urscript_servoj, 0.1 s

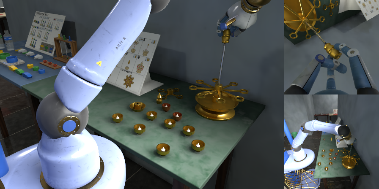R joints 23 35 -15 58 54 81 -86, 658 -152 323, 51 51 -70, 48 50 72, 30, tips 0 28 103, 20 5 150, -19 7 150. Torso joints 461. Base. Camera -198 -422 500, 71 54 -44, 61 -80 0
servoj([0.3993, 0.6146, -0.2565, 1.0151, 0.9432, 1.4182, -1.4956])
rq_move(201)
set_thumb([0.000, 0.028, 0.103])
set_index([0.020, 0.005, 0.150])
set_middle([-0.019, 0.007, 0.150])
set_torso([0.461])
set_base([0.000, 0.000, 0.0000])

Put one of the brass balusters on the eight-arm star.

servoj([0.3980, 0.6133, -0.2538, 1.0428, 0.9445, 1.3998, -1.5144])
rq_move(227)
set_index([0.006, 0.004, 0.146])
set_middle([-0.005, 0.005, 0.145])
set_base([0.000, 0.000, 0.0002])
